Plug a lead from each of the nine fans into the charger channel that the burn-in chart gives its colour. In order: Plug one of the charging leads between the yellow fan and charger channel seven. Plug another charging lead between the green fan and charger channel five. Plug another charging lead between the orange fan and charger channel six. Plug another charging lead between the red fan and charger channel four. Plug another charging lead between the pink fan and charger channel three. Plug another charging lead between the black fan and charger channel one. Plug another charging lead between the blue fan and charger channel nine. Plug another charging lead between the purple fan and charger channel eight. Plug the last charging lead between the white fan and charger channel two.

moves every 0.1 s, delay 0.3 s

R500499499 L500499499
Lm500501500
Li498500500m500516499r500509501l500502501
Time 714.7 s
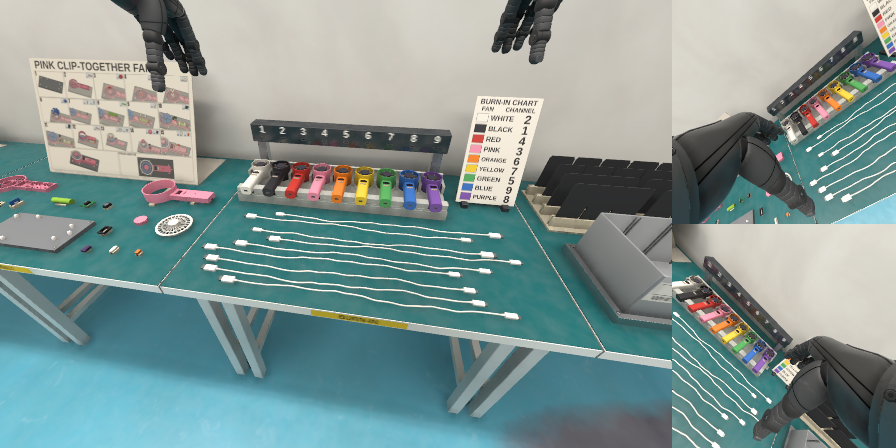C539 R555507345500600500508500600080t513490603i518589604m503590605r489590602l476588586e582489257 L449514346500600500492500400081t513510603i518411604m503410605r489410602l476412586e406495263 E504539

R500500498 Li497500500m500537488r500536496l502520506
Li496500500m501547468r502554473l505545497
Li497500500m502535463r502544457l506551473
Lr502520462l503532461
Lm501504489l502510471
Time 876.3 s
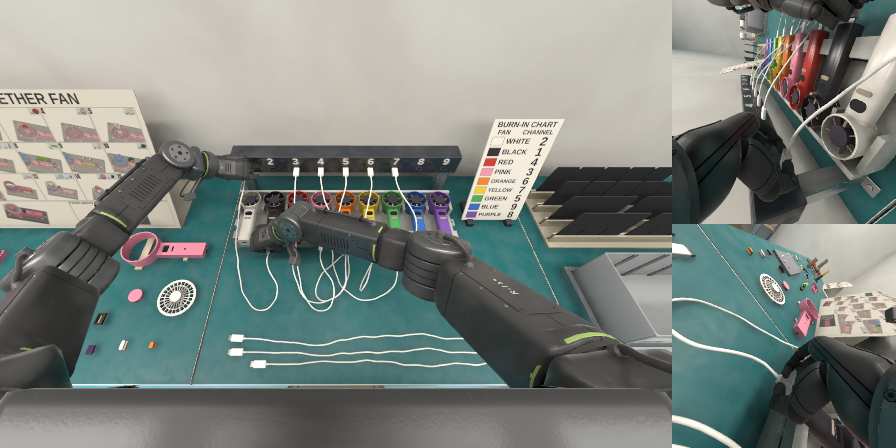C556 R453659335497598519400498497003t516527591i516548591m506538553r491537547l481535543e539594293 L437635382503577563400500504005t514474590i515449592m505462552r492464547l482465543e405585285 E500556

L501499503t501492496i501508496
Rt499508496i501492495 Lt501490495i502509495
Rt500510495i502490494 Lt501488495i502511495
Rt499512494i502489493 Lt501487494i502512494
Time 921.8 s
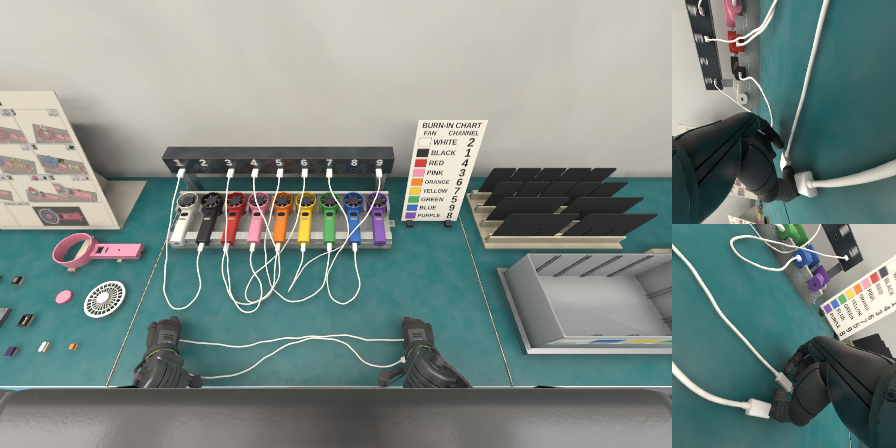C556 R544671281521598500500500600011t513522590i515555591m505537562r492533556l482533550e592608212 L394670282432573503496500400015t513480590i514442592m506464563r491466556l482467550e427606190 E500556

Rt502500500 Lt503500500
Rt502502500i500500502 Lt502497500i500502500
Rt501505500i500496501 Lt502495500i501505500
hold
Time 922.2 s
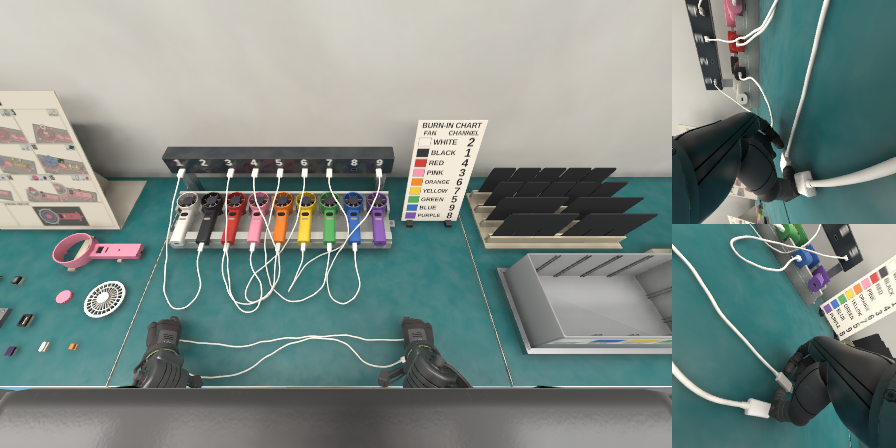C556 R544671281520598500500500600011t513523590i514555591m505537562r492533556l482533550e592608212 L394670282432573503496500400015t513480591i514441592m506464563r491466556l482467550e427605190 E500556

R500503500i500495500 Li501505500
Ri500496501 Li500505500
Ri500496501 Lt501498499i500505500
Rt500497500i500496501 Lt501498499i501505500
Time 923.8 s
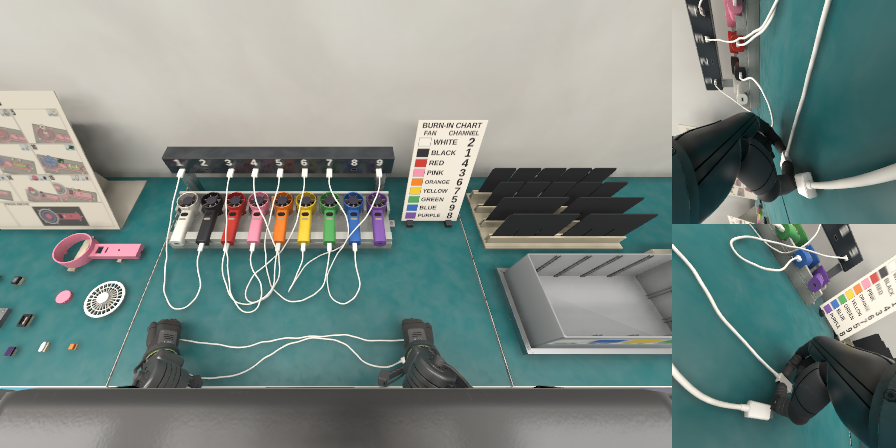C556 R544671281520598500500500600003t514528590i515549590m506537557r492533551l483533546e592608212 L394670282432573503496500400005t514475590i515450591m506464557r492467551l482467546e427605190 E500556

R499496499t502515492i503486492m500500499r500501499 L502493500t502484492i503515491m500499499r500499499l500499499
R498492499m500501499r500501499l500501499 L504488500r500499498
R497487500500499500500t502512494i502489494m500501498r500501498 L510483504501503500500t502485493m500500498l500500499
R497484501500496500500t501507497i501493497l500501499 L518480511501506500500t502490496i500510495l500500499
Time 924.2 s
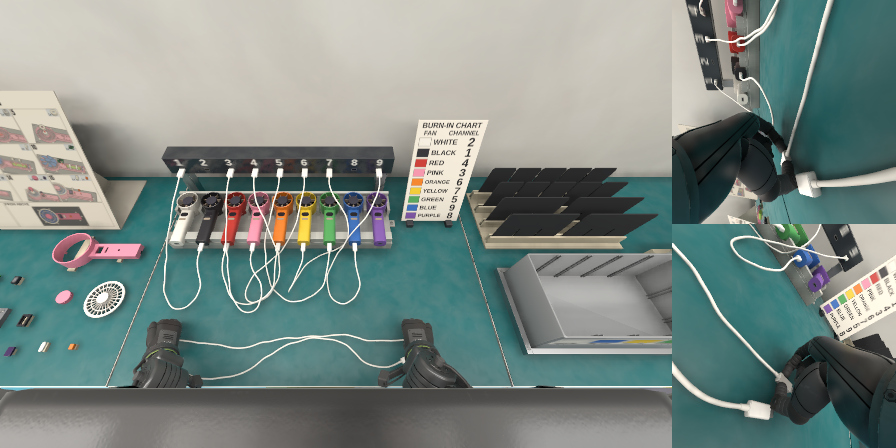C556 R544671281520598500500500600002t515528590i516549591m506537555r492534549l482534544e592608212 L395669282432573503496500400005t514474590i518450592m506463555r492466549l482466545e427605190 E500556

R497482505500493500500 L529478520500511500500t503493497i501508496r500499499
R497481509500488500500r499501499 L538478529500514500500i501508496
R497480512500485500500 L544477535500517500500
R497479514500482500500 L546477538500518500500t502491496i501509495
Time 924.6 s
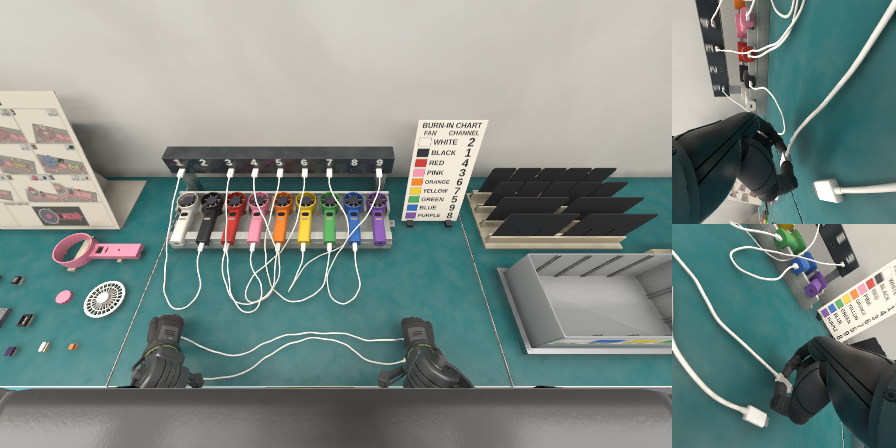C556 R543667281520598500498500600003t515528590i515549591m506538553r492535548l482535543e593607212 L398664283432573505493501400005t513474591i516450592m506462553r492465548l482465543e426604189 E500556

R498479515500481500500 L547476538500519500500t501489495i501511494e479510529
R498479515500481500500 L547476538500519500500t501487494i502512493e480511534
R498480515500481500500 L547477538500519500500t502486493i503514492e482512538
R497480516500481500500 L546477538500518499500t501484492i503515491
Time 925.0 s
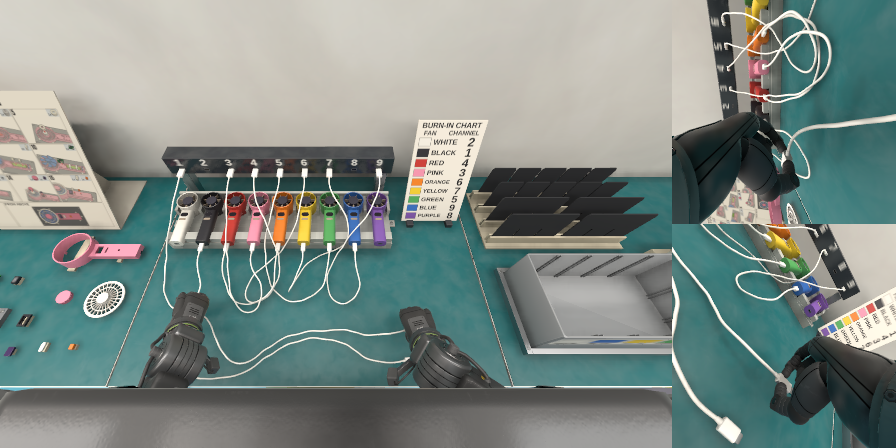C556 R542659285520598504479500598003t515528590i515549591m506538553r491536547l482535543e598605216 L414655296434573520472500404005t515474591i516450592m506463553r492464547l481465543e421606194 E500556

R497481517500481500500t501508496 L546477538500519499500t502483491i504515490
R496483518500482500500t501507497 L547476538500519499500
R496486520500482500500t501508497 L547477538500519499500
R494489522500481501500t501507497 L548479538500519499500
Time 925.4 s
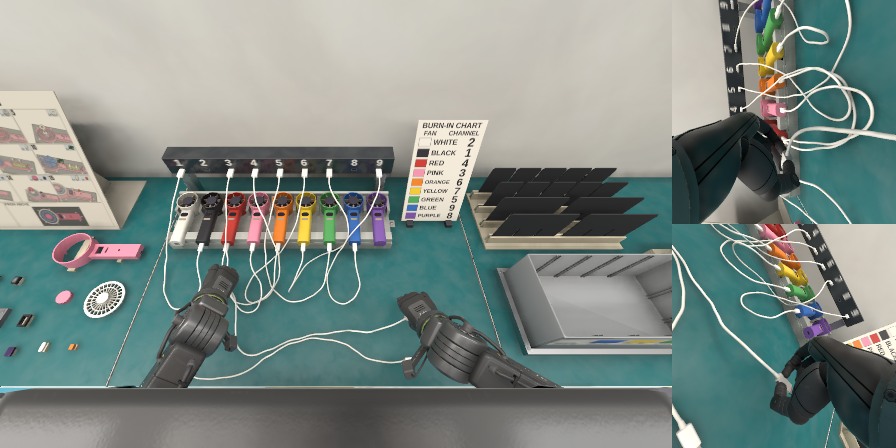C556 R541652291519598509456500590002t515528590i515549591m506538553r491536547l482535543e605601225 L431647310440573533451500413005t515474591i515450592m506463553r492464547l481465543e415611206 E500556

R494491523500481501500t501508496i502492495 L549481538501519500500
R494492523500481500500t501510495i502490494 L550482538501519499500
R494492523500481500500t501512494i502489493 L551484537500519499500
R494492523500481500500t501513493i502488492 L551484537500519499500
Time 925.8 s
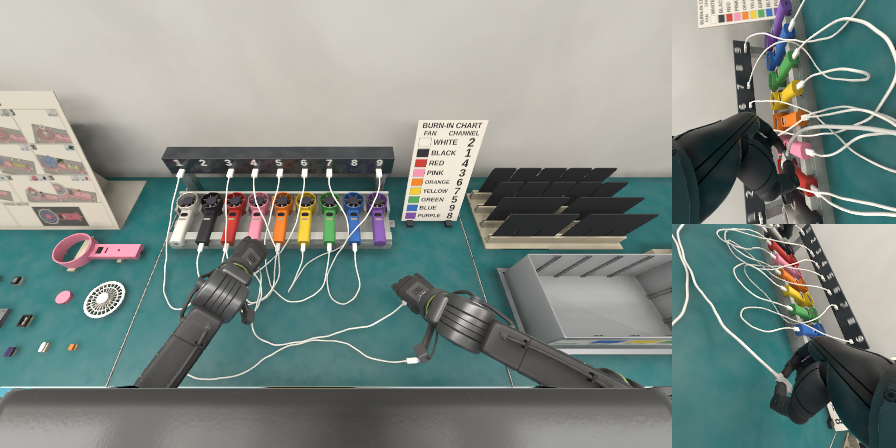C556 R539647298516598513437500577002t515528590i515549591m506538553r491536547l482535543e610597235 L448639324449573546433500426005t515474591i515450592m506463553r492464547l481465543e414615223 E500556

R494491523500482501500t502514492i502486491 L552485537500519499500
R494491523500482501500t502515492 L552484537500519499500
R494491522500482501500 L552485536500519499500
R493491523500481500500 L551484536500519499500
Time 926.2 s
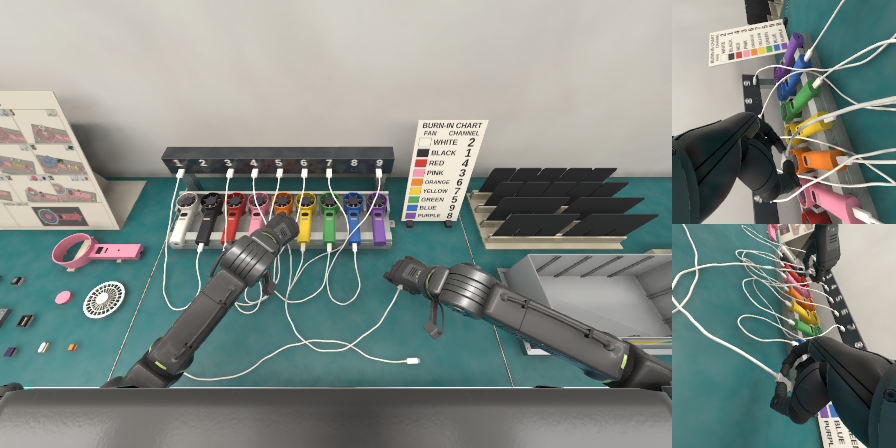C556 R537645306514598516422501563002t514529590i518548591m506538553r491536547l482535543e611594245 L465635336459573555419500441005t515474591i515450592m506463553r492464547l481465543e418617242 E500556

R493492522500481500500 L551485537500519499500
R493492523500481500500 L551484537500519499500
R494493523500481501500 L549486537501519499500t501484492i504516490
R494494522500482501500 L545488536501518499500
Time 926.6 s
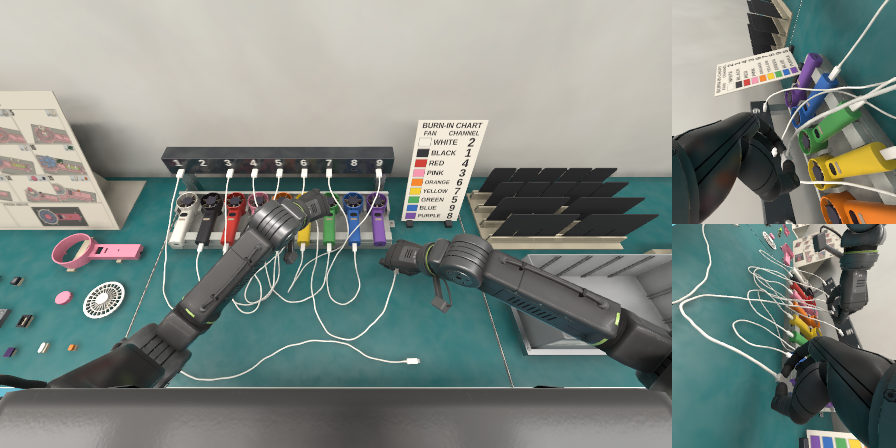C556 R534642315509598519409501541002t514529590i516548591m506538553r491536547l482535543e611590254 L486629351474573563407499463005t515474591i515450592m506463553r492464547l481465543e425615261 E500556

R494497521500482501500 L539492536500517499500e518469546
R495500520500483500500 L532496535500515499500e517468542
R495502517501485500500 L524498532500512499500
R496502512501489500500 L517499524500509499500
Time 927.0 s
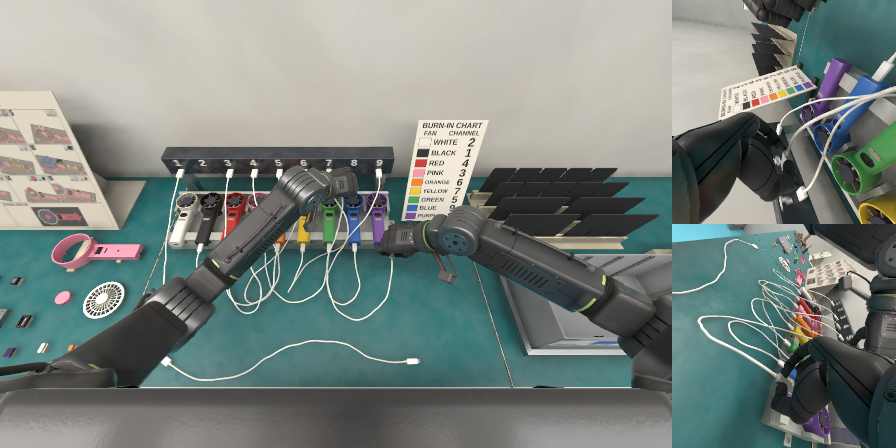C556 R532640323504598520402500519002t514529590i516548591m506538553r491536547l482535543e609588263 L503625364489573568401499484005t515474591i515450592m506463553r492464547l481465543e433608278 E500556

R497501507501493500500 L511498515500506499500
Rt504513493i502487491 L505498507
Rt503509496i501491495l500500499 Lt500485492i503514491
Rt503506497i501493496 Lt499490495i502510494
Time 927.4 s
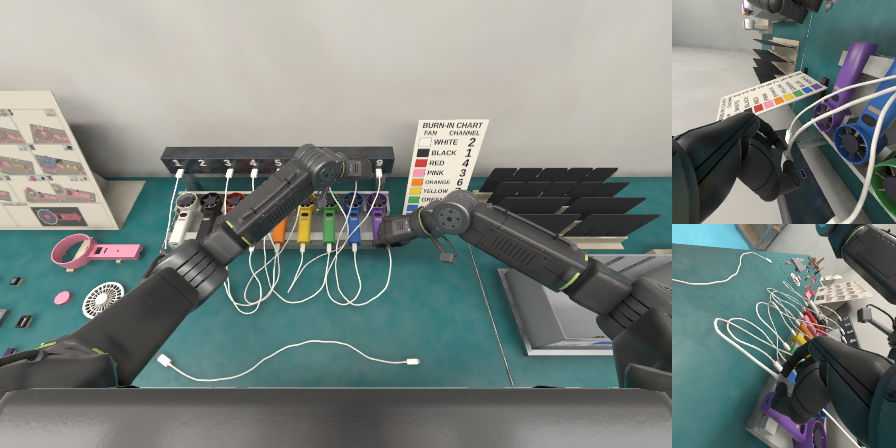C556 R531640329501598521400500503002t514529590i516549592m506538553r491536547l482535543e605588269 L512625373498573568400499497005t515474591i515451592m506463553r492464547l481465543e439598290 E500556

Lt499492496i502508495
hold
Rt500507497 Lt500492497
hold
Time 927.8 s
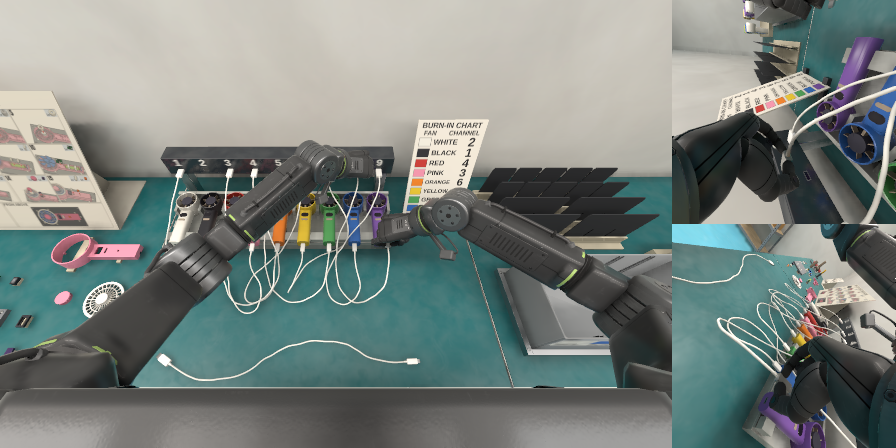C556 R530640330500598521400500500002t516528591i516548591m506538553r491536547l481535542e605589270 L513625376500573568400500500006t514475591i515450592m506463553r492464547l481465543e441596292 E500556

R499500497 L499499497
hold
hold
R499499499
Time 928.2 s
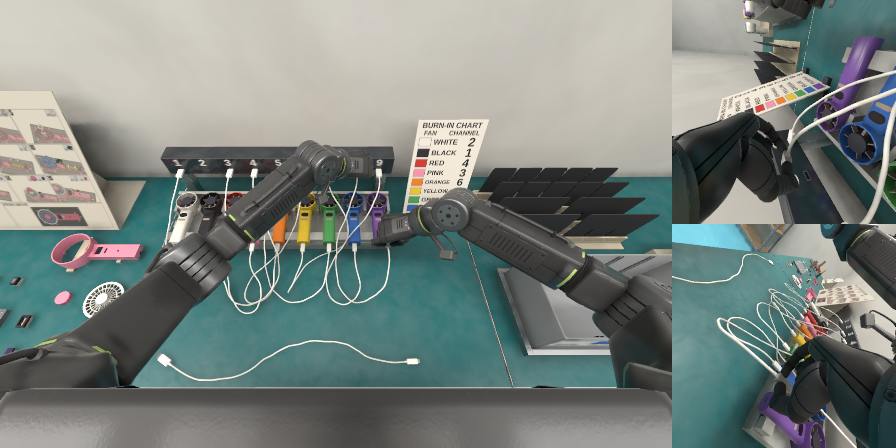C556 R530641330500598521400500500002t515528590i516548591m506538553r491536547l481535542e605589270 L513625376500573568400500500005t513475591i516451592m506463553r492464547l481465543e441596292 E500556

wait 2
R499505500499500500500 L498504500500500498500
R498513501499500501500 L497510501501499496500
R497522502498500502500 L496518503501498493500
R497529503498500502500 L496523505500498492500
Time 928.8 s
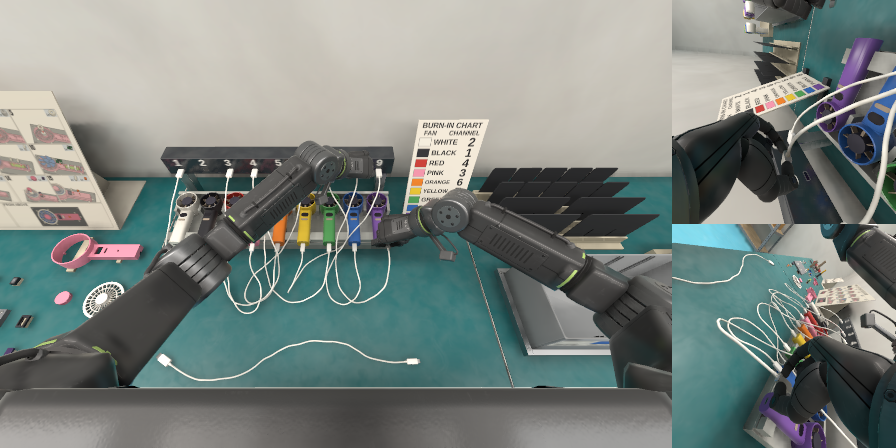C556 R530641330500598521400500500002t515528590i516548591m506538553r491536547l481535542e605589270 L513625375500573568400500500005t513475591i516451592m506463553r492464547l481465543e441597292 E500556

R497532503497500502500 L497520507500498493500
R498532503497500502500i501493496 L498515507500499495500
R498526505498500502500t501509496i501491495l500500501 L499507506
R498518506t501511495i501490494 L499502505t502492497
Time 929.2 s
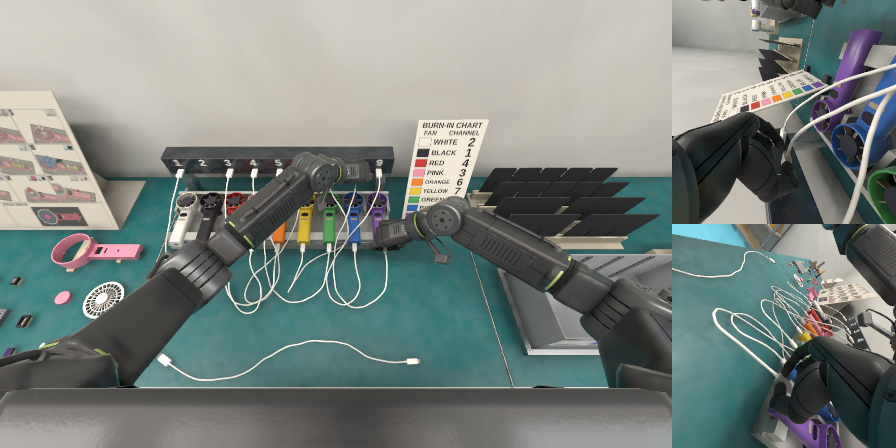C556 R530647331498598519400498500002t515528590i516548591m506538553r491536547l481535542e602592270 L513630377504573569400507499005t513475591i516451592m506463553r492464547l481465543e441599291 E500556

R499509507t502512494i502488493
R499503506t502511494i502489493
Rt501507497i501493496l501500500 L499499499
hold
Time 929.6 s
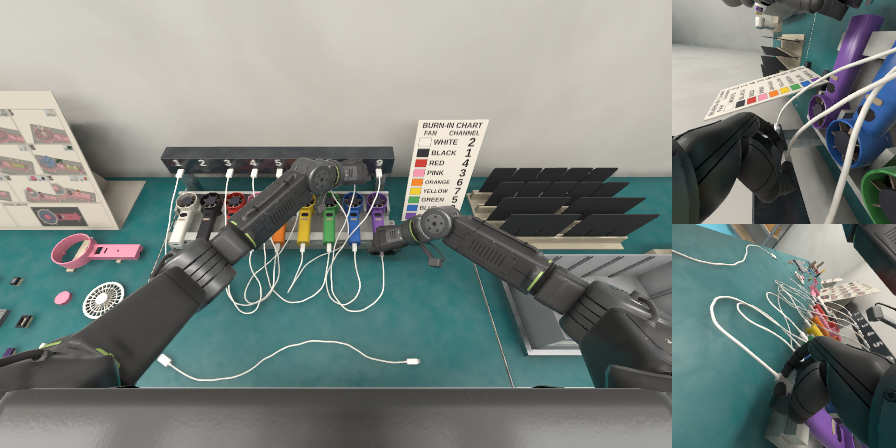C556 R529658333495599515400495500002t515528591i516548591m506538553r491536547l481535543e597596271 L512634380506573568401511498005t513475591i516451592m506463553r492464547l481465543e443598291 E500556

hold
hold
R499500499500494497500 L500499499501500502500
R499500499500490495500 L500499500502500504500
R499500499499490495500 L500499503
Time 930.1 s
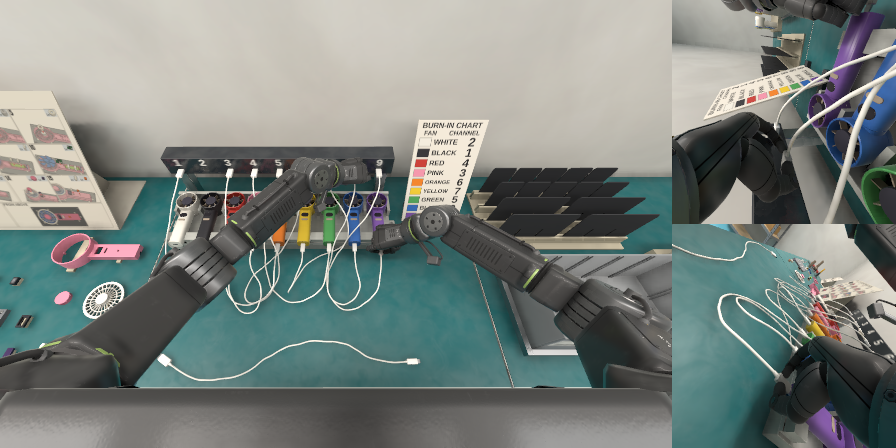C556 R529658334496599516400495500003t516528591i515548591m506538553r491536547l482535543e596596272 L512634380506573569401511498006t514475591i516451592m506463553r492464547l481465543e443598291 E500556

L499499505
L499499504
Lt502491497
Lt502490496i501510495
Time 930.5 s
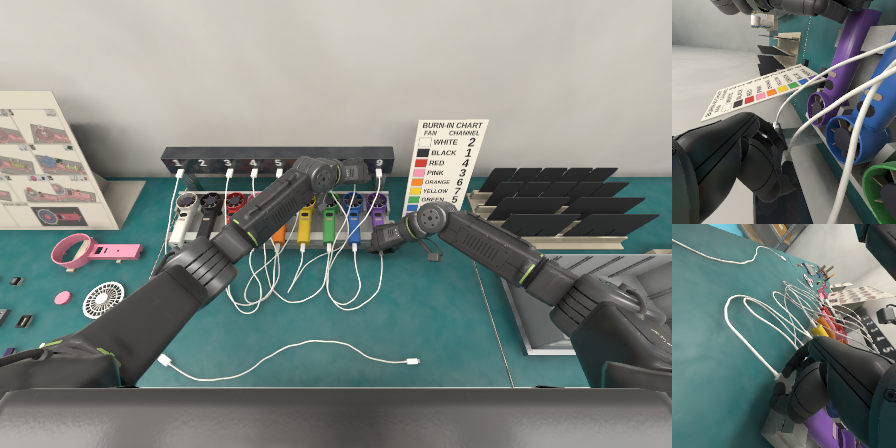C556 R529659334498599515400500492003t516528591i515548591m506538553r491536547l482535543e595596274 L512634381504572570400508498006t514475591i516451592m506463553r492464547l481465543e444597292 E500556

L499500501t501488495i501511494
Lt501486494i502512493
Lt501484493i503514492
Lt501483492i503515491
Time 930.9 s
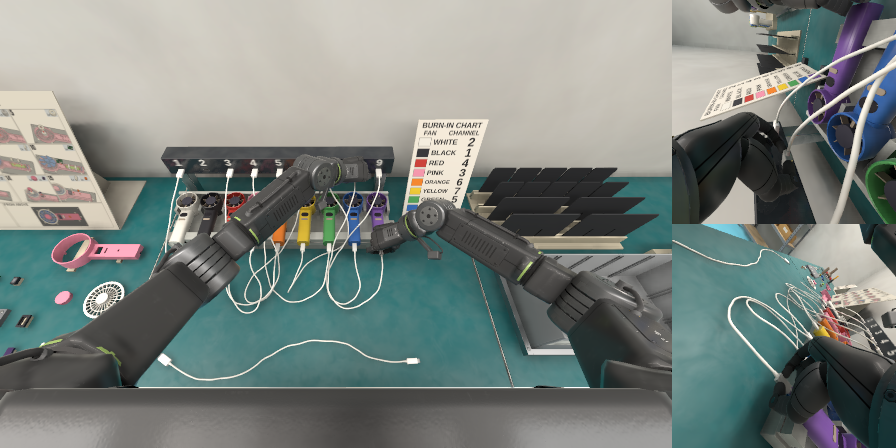C556 R529659334499599515401500490003t516528591i515548591m506538553r491536547l482535543e594595276 L512634382504572570400507498006t515475591i516451591m506463553r492464547l481465543e444597293 E500556

hold
R498500500t499507497
hold
hold
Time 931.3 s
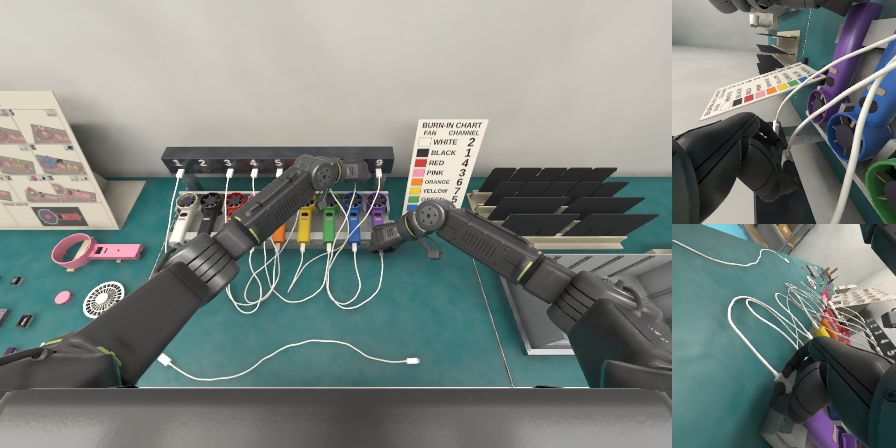C556 R529659334499599515401500490003t516528591i515548591m506538553r491536547l482535543e594595276 L512634382504572570400507498006t515475591i516451591m506463553r492464547l481465543e444597293 E500556

hold
R500499500500503502500e502498500
R500499500499506503500
R500499500499506502500
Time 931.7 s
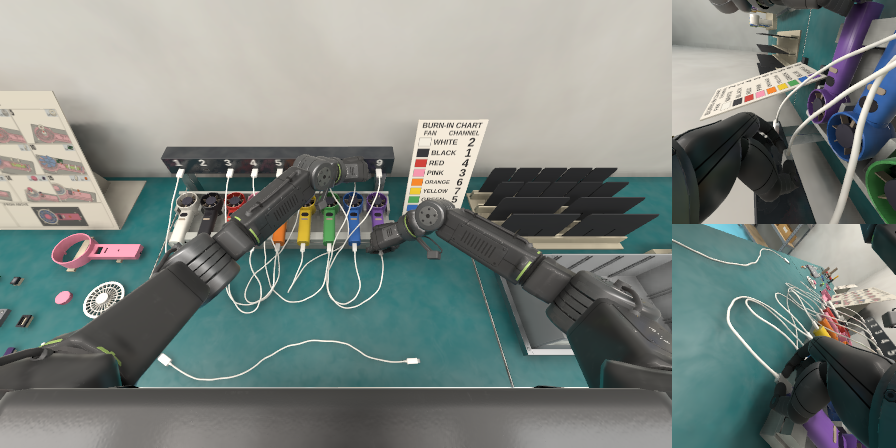C556 R529659335499599515401500490003t515528591i515548591m506538553r491536547l482535543e594596276 L512634382504572570400507498005t516475591i516450591m506463553r492464547l481465543e444597293 E500556

hold
hold
hold
R500500499500501500500
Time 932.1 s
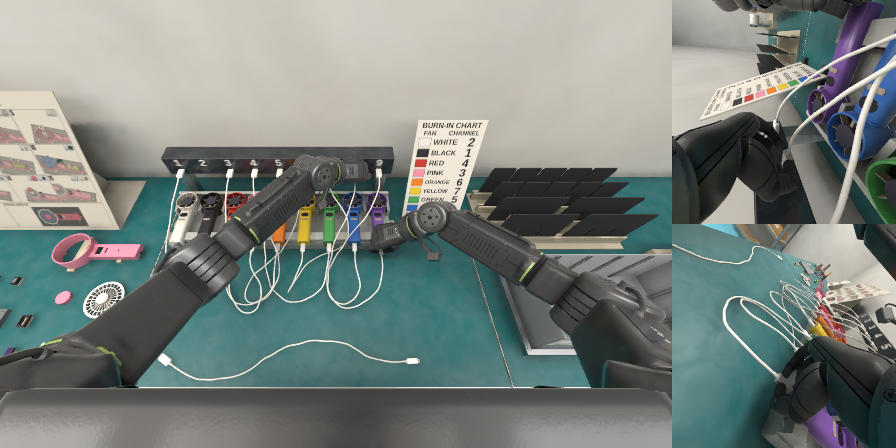C556 R529659335497599514400498496003t515528591i515548591m506538553r491536547l482535543e595595275 L512634382504572570400507498005t516475591i516450591m506463553r492464547l481465543e444597293 E500556

R500500499500503500500
R500500502
R499500506
hold
R499499504
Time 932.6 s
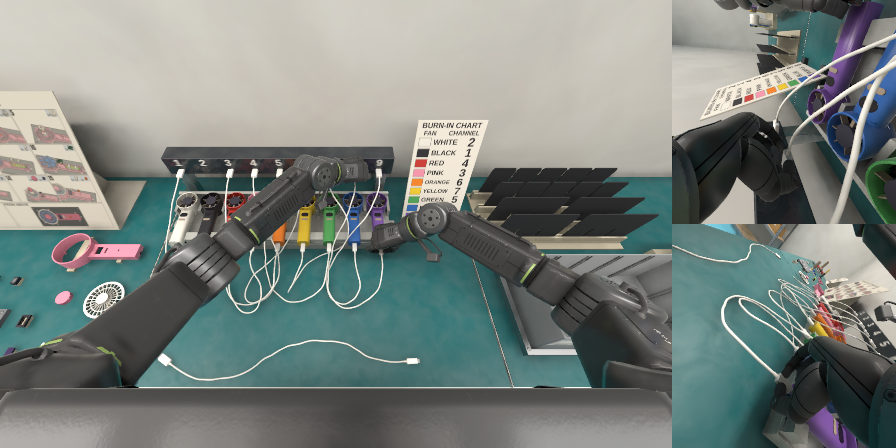C556 R529659335498599514400498498003t515528591i515548591m506538553r491536547l482535543e595595275 L512634382504572570400507498005t516475591i516450591m506463553r492464547l481465543e444597293 E500556

Rt500508496i502492495
Rt500510495i502490494
Rt500512494i502489493
Rt500514493i502487492
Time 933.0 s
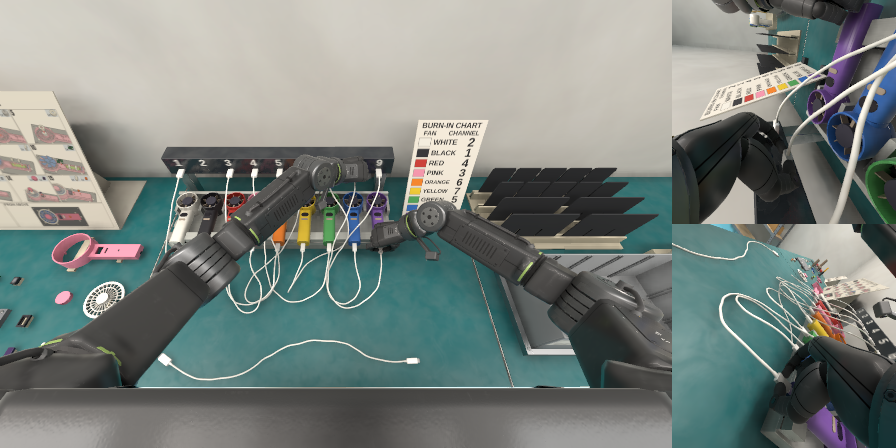C556 R529659336498599514400498499003t515528591i515548591m506538553r491536547l482535543e594595276 L512634382504571570400507498005t516474591i516450591m506463553r492464547l481465543e444597293 E500556

R500500503t500516491i502486490
R499500504
hold
hold
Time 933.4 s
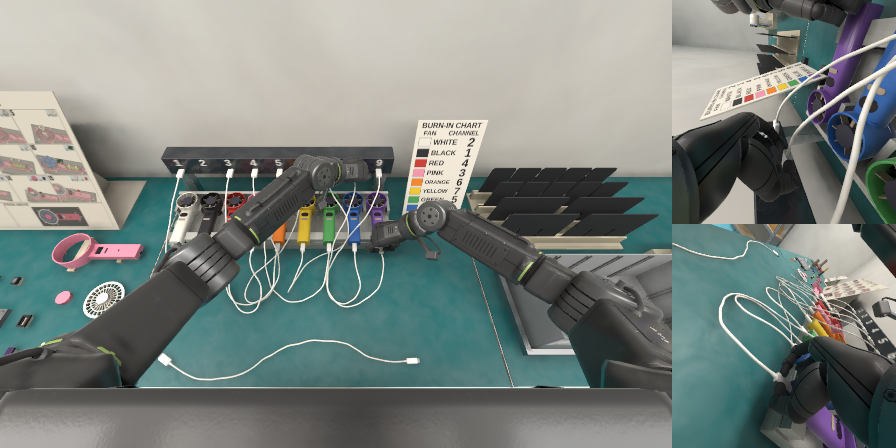C556 R529659336498599514400498499002t515528591i518548591m506538553r491536547l482535543e594595276 L512634382504572570400507498005t516474591i516450592m506463553r492464547l481465543e444597293 E500556

hold
hold
R500499505500501500500t501518490i502484489 L499500502500501504500t501481490i503518488
R500499506t502520488i503482487 L499500504500502508500t501479488i503519486
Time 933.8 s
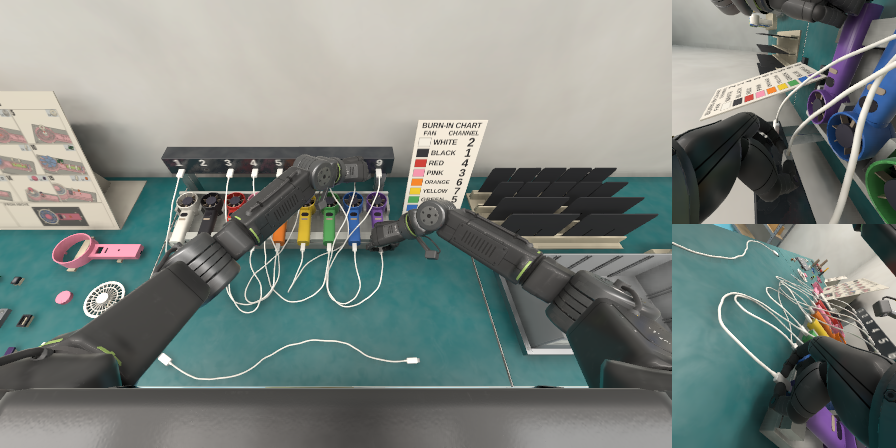C556 R529659337498599514400498499002t515528591i517548591m506538553r491536547l482535543e594596276 L512634382504571570400507498005t515474591i516450592m506463553r492464547l481465543e445597293 E500556

R500499506t502520487 L499500505500502507500
R500499506500501500500i504482486 Lt501478487
hold
L498500503
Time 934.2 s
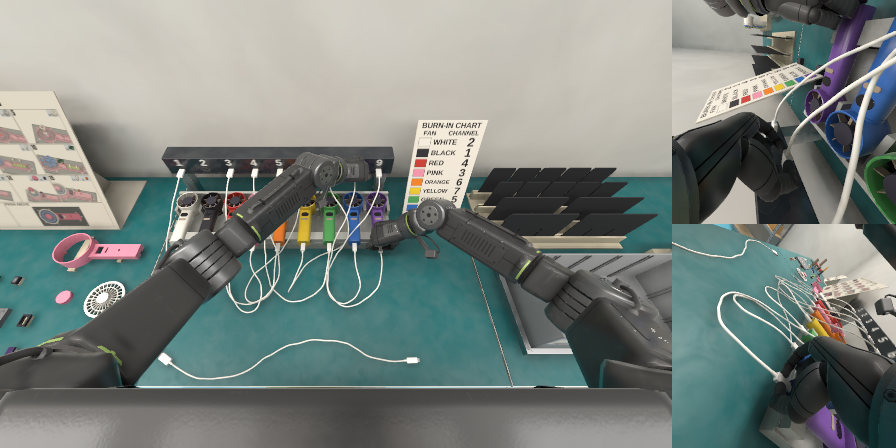C556 R529659338498599514400498499002t516528591i516548591m506538553r491536547l482535543e594596277 L512634383502572570400503499005t515474591i516450592m506463553r492464547l481465543e445596294 E500556

hold
hold
R501500506500496498500 L499501505500501501500
R502500508500493495500 L499501506500502501500
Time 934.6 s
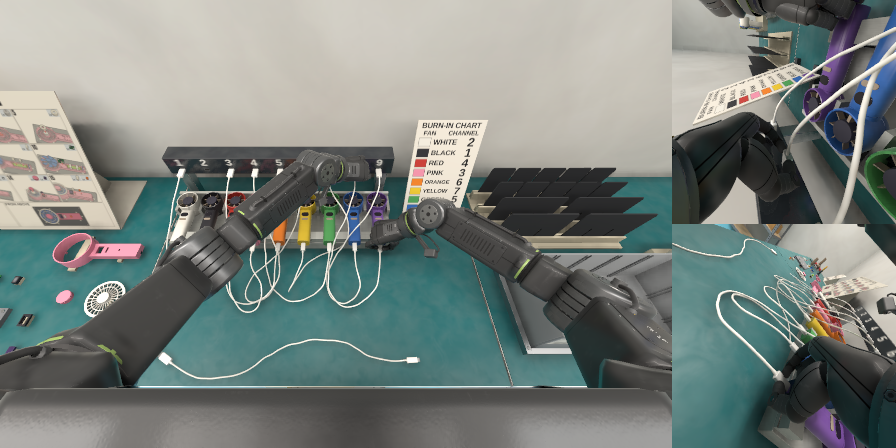C556 R529659338498599513400498500002t517528591i515548591m506538553r491536547l482535543e593596277 L512634383500572570400500500005t516474591i516450591m506463553r492464547l481465543e446595296 E500556

L499501507
hold
R501500506501499499500t497520487
hold
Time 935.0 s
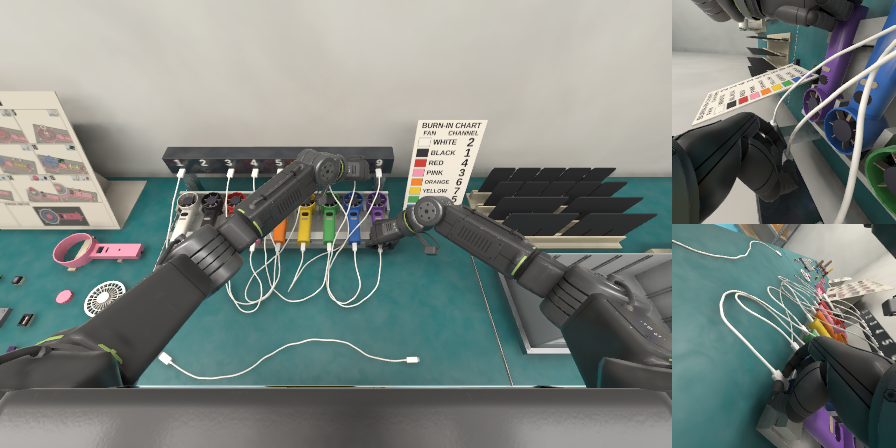C556 R529659339500599513400501495002t519529590i515548591m506538553r491536547l482535543e592595279 L512634384500572570400499502005t516474591i516450591m506463553r492464547l481465543e446594296 E500556

hold
R501500508500497501500 L499502507500499500500
R501499510500495502500 L498503509500498500500
hold
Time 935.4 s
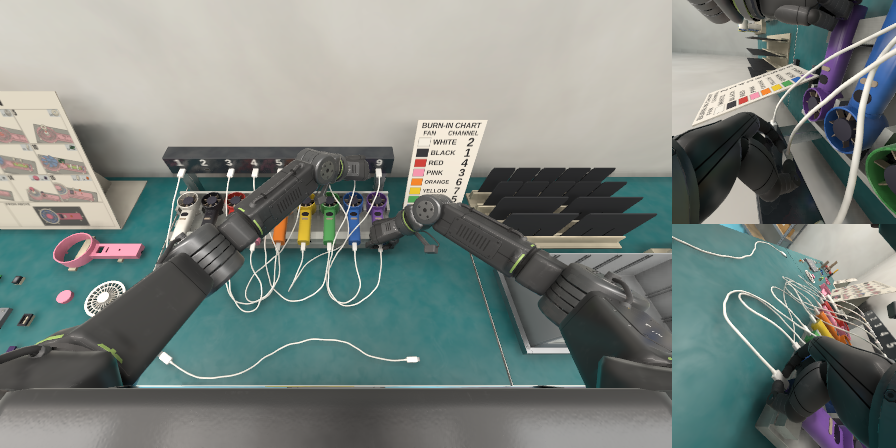C556 R529659339501599514400502493002t519529591i515548591m506538553r491536547l482535543e592595280 L512634384501572570400499502005t516474591i516450591m506463553r492464547l481465543e447594297 E500556

R500499507500498501500
Rt499520486i504482487
hold
hold
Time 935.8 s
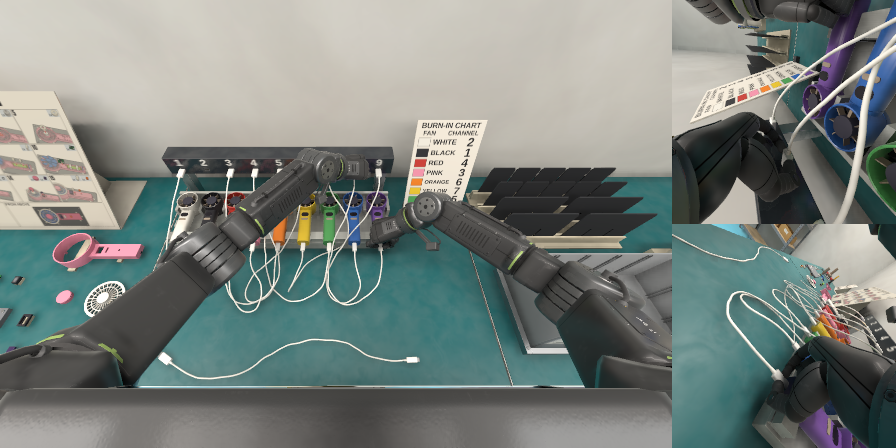C556 R529659340499599514401500488002t519528591i515548591m506538553r491536547l482535543e591595281 L512634385499572570400499500005t516474591i516450591m506463553r492464547l481465543e447593297 E500556

hold
hold
R500500503t499514492i503487492 L499501502t500486493i502514492
R500500502t500503498i501496498 L499501501t500497499i500504499
R500500501t500499500i500501500 L499501499t500501500i500499500
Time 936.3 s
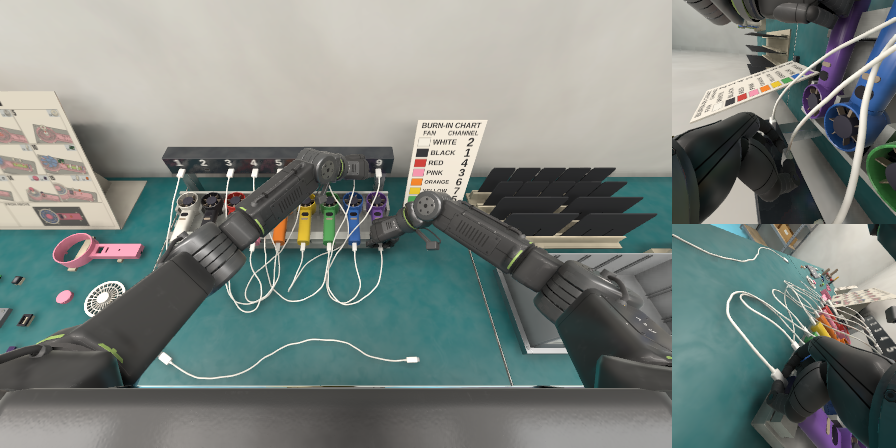C556 R529659340499599514401500488002t519529591i516548591m506538553r491536547l482535543e590595281 L512634385499572570400499500005t516474590i516451591m506463553r492464547l481465543e447593297 E500556

R500500499t500498500i500502500 Lt500502500i500498500
Rt499497500i500502500 L499501498t500502500i500498500
Ri500502500 Lt500503500i500498500
Rt498496500i499505500m500499502r500500501l500500501 Lt499504500i499494500m500501502r500500501l500500501
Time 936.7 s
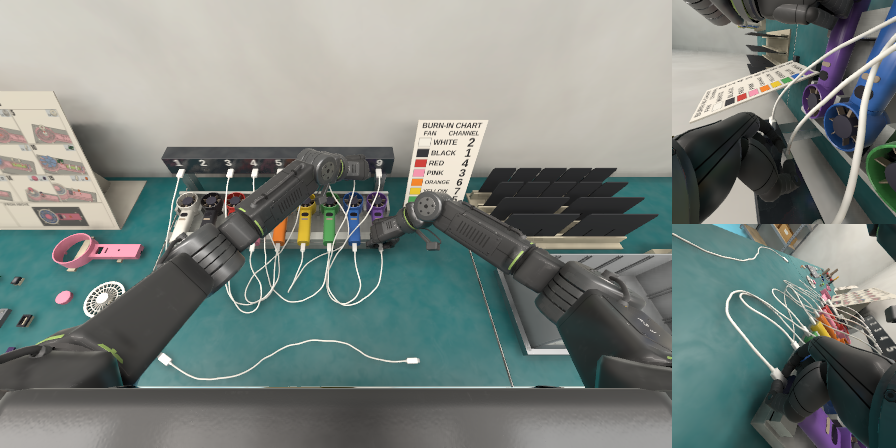C556 R529659340499599514401500488003t520528590i516549591m506538553r491536547l482535543e591595280 L512635384499572570400499500006t516475590i516449591m506463553r492464547l481465543e447594296 E500556

Rt497498500m500500505r501497503l501498503 Lt499502500m500500505r500501504l500500503
Rt496499500m500500505r500498505l500499503 Lm500500506r500501503l500501503
Rm500500505r500499503l501498503 Lm500500505r500502505l501502505
Rm500499504r500500502l500499504 L499499499m500500505r500500503l501502503
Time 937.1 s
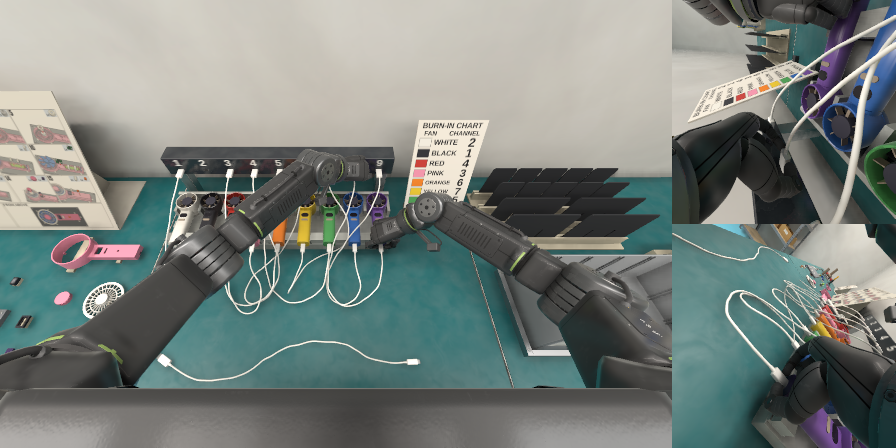C556 R529659338499599514401500488008t518524590i515553591m506537554r491536548l482535543e591595278 L512635383499572570400499500012t515479590i515445591m506463554r492464548l481465544e446594294 E500556

Rm500499504r500500502 Lt499500500r500499503l501501502
R500499498t499500500m500500502 Lr500500502l500500501
Rm499500503r500500502l500500501 Lr500501502l500500502
Rr500500502
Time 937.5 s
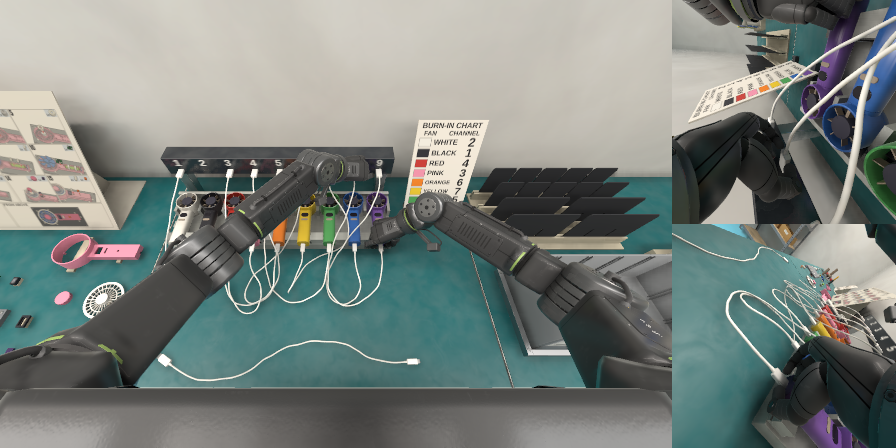C556 R529659339499599514401500488009t515524590i514555591m506537560r492534552l482533548e591595278 L512635383499572570400499500013t515479590i515442591m506463561r492466553l482467548e446594294 E500556

Rl501500501
Rm500500502
Rm500501502r500500501
R499499499t500499500i500501500 L499497498t500501500i499499500
R499497498m500501502 L499494496
R499492497t500499500 L498490492
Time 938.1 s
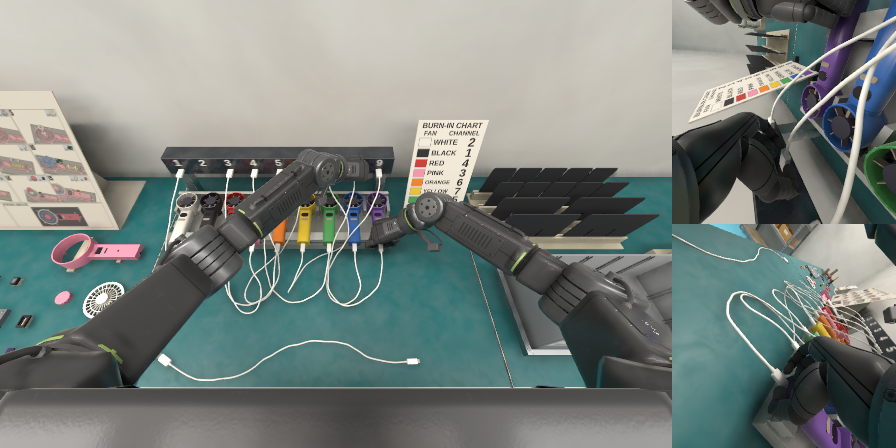C556 R529659338499599514401500488009t514524590i514555591m505536562r492534555l482532550e592595278 L512635383499572570400499500014t514479590i515442591m506463562r492466555l482467550e446594295 E500556

R500487495 L497485487500499500500
R500482492500501500500m500500499 L491484480500498500500
R501481487500504500500 L481487473500495500500
R502481483500507499500 L469493467500493500500
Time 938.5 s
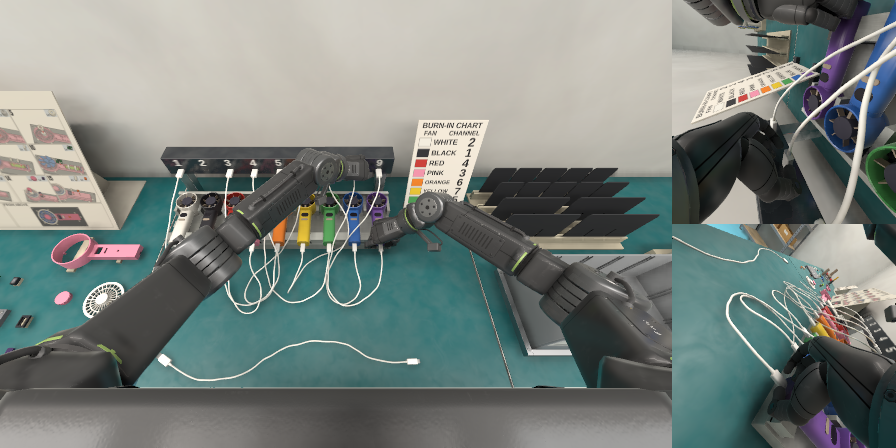C556 R529658338499599514401500488011t514523590i514556591m505537563r492534555l482533550e592594278 L512633382499572570400499500015t514480590i514442591m506463562r492466555l482467550e445594294 E500556

R504483479500511499500 L458499462500490500500
R506485476500515499500 L452502458500489499500
R507487473501517500500 L449503457500488499500
R506489472501518500500 L449504456500488500500
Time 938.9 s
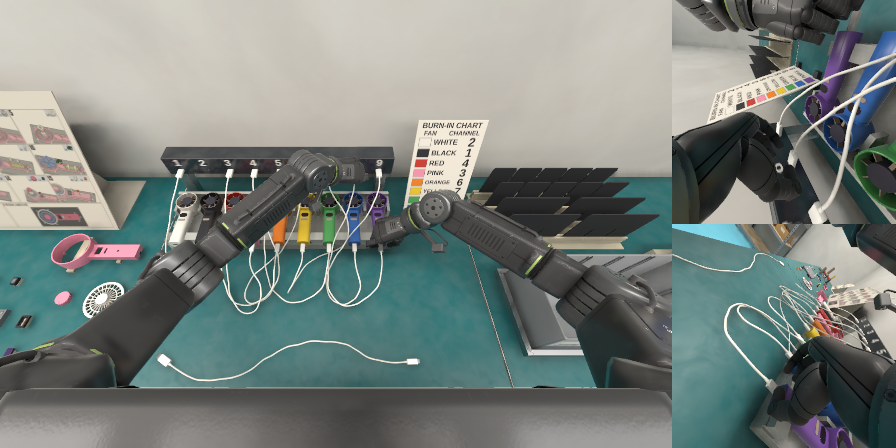C556 R530652334500599514400501492011t514523590i514556591m505537563r492534555l482533550e597592275 L506629374496572570400499495015t514480590i514441591m506463562r492466555l482467550e436599289 E500556

R506492470501518500500 L448504457500487500500
R506496470500518500500 L448504457500487500500
R505500469500518500500 L448504457499487500500
R505503468500518500500 L449505456499488500500
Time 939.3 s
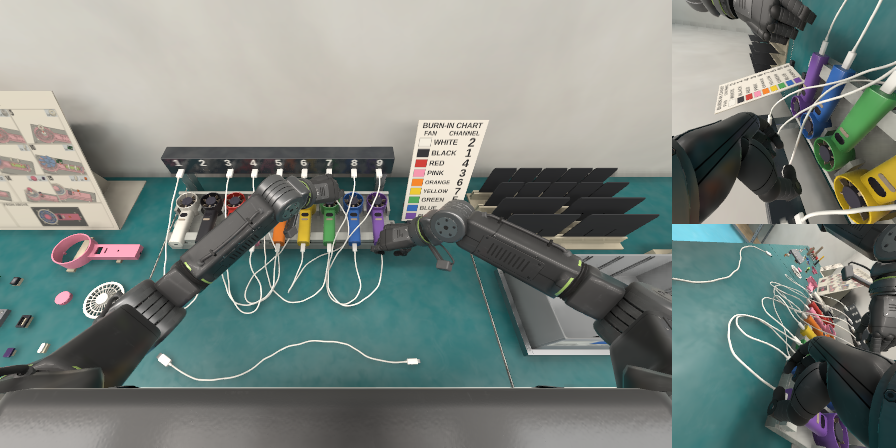C556 R532647327503599515400502509011t514523590i514556591m505537563r492534555l482533550e606590267 L491630362488572569401500483015t514480590i514441591m506463562r492466555l482467550e421607274 E500556

R504504468501518500500 L451506455500488500500
R505504468501519499500 L453508454500487500500e473496444
R505504468501519499500 L456511451500487501500e478494441
R505505468500519499500 L459514449499487501500e482491439
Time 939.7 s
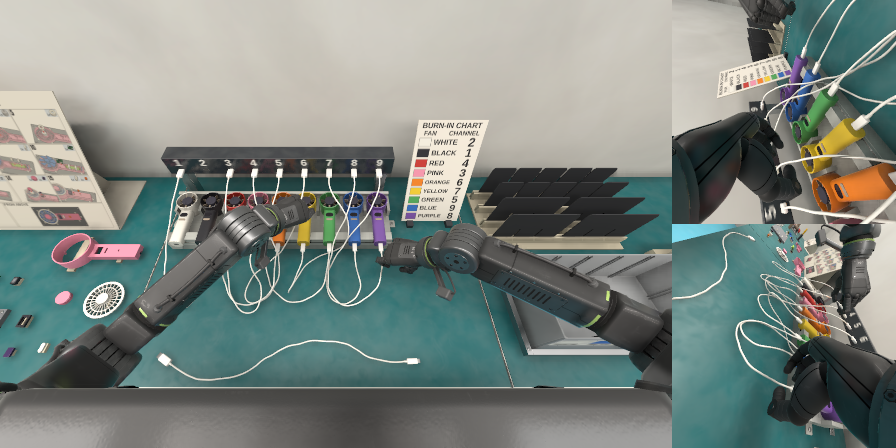C556 R535646317506599514405502531011t514523590i514556591m505537563r492534555l482533550e611589258 L473631346478572566405500468015t514480590i514441591m506463562r492466555l482467550e407608257 E500556

R505505468500518500500 L461515448500487501500
R505505468501518499500e501504472 L461516448500487500500
R505504468501519499500 L461517447500487500500
R505504468501519499500 L461517447500488500500
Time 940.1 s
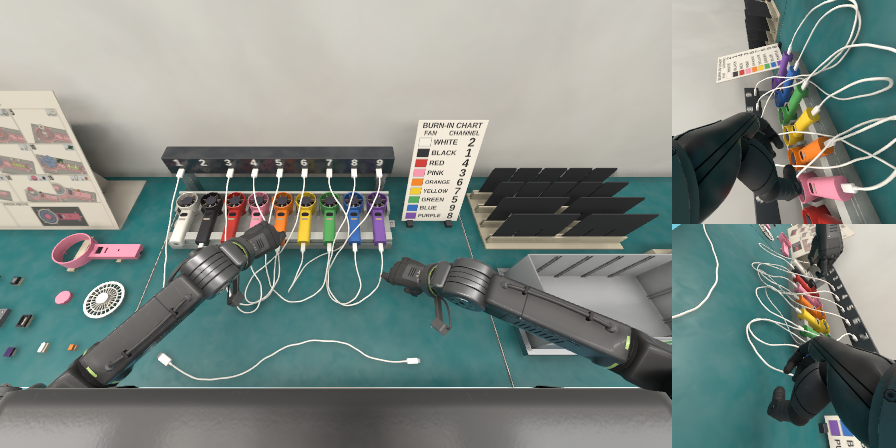C556 R537648304511599513416502555011t514523590i514556591m505537563r492534555l482533550e614590247 L455635328468572561412500453015t514480590i514441591m506463562r492466555l482467550e398606237 E500556

R505504468501519499500 L462517446500488501500
R505505468501519499500 L462517446500487501500
R505505468501519499500 L461517446499487501500
R505505469501518499500 L461517446499487501500
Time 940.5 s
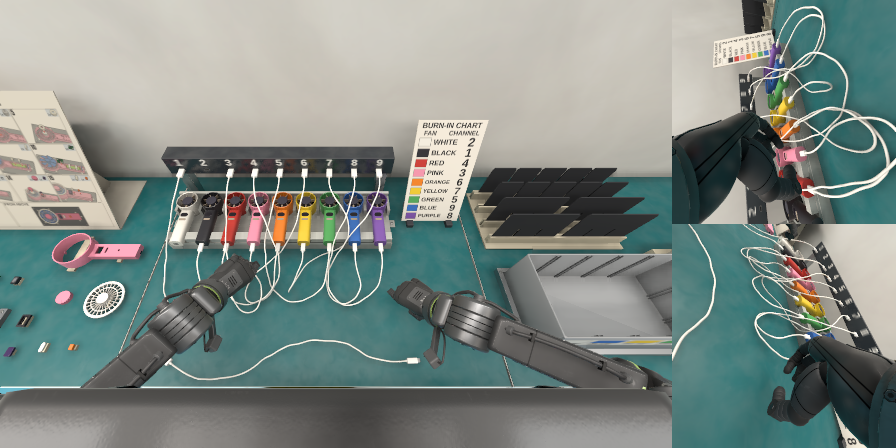C556 R539650293514598511431502572011t514523590i514556591m505537563r492534555l482533550e614592237 L441640310460573556420501440015t514480590i514441591m506463562r492466555l482467550e394599214 E500556

R505505469501518499500 L461517446499487501500
R505506469500518499500 L461518448500487501500
R506506470500519499500 L461518451500487501500
R505510474501519499500 L462520460499489501500e543490467
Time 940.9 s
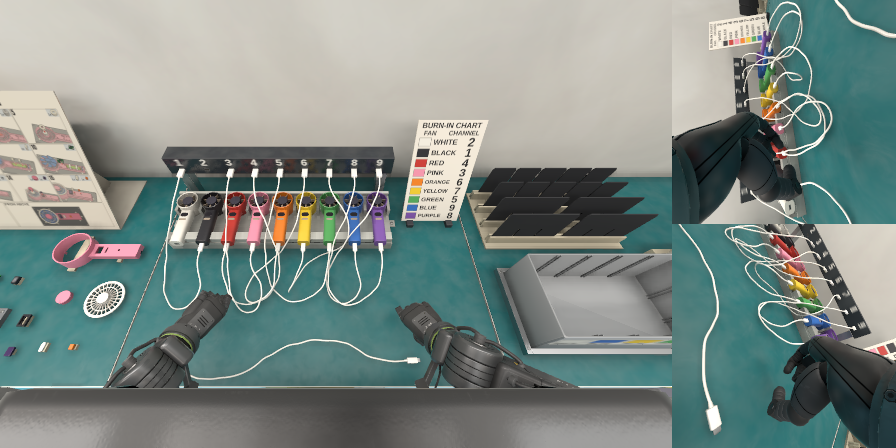C556 R541652282517598508450501586011t514523590i514556591m505537563r492534555l482533550e612594226 L427646291453573549429501429015t514480590i514441591m506463562r492466555l482467550e399589192 E500556

R505515480501519499500 L464523472499490501500e532500482
R505521487500518499500 L465524485500491501500
R504524494500517499500 L467525494500492501500
R503523498500514499500e483512491 L472522499499494500500
